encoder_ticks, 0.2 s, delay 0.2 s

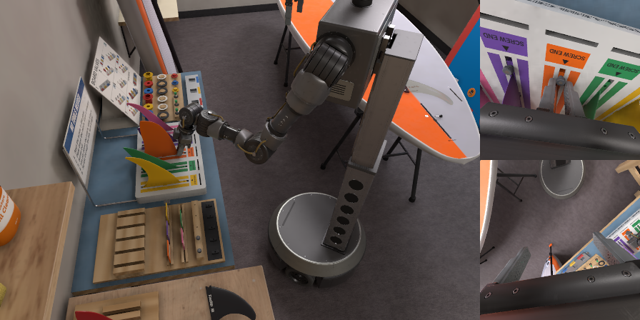R joints 139 18 -89 135 -63 43 -142, 304 -96 507, 0 0 -100, 0 100 0, 110. L joints 21 12 -7 81 -2 -85 43, 599 358 45, 28 21 -94, -60 80 0, 16. Torso joints 925. Base. Camera -126 1166 1105, 32 -60 -73, -89 -46 -1
3633,2258,1031,3581,1332,2539,427,110,2284,2183,1973,2975,2027,1077,2538,16,925,0,0,2048

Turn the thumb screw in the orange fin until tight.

3631,2257,1029,3578,1330,2538,423,110,2282,2181,1951,2977,2038,1073,2549,15,925,0,0,2048
